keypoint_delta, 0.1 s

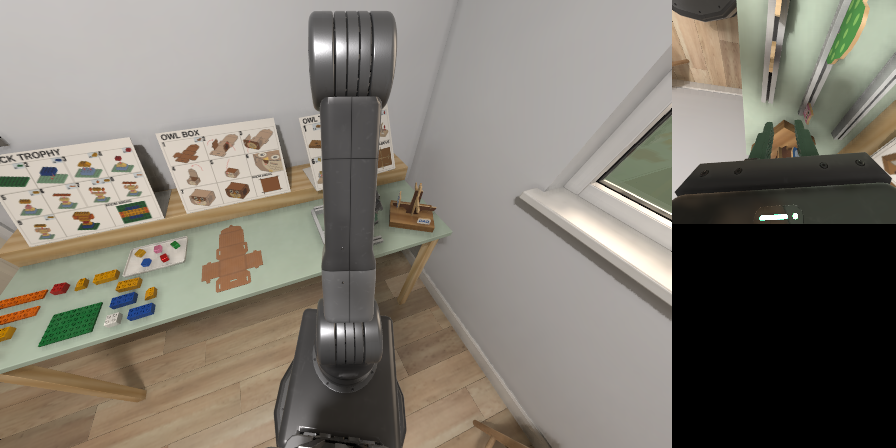R 128 579 582, 31 92 22, -58 0 82, 30. Base. Camera 711, 0 73 68, 100 0 0

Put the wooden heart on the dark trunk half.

R469515478499501485512501492 B500500500
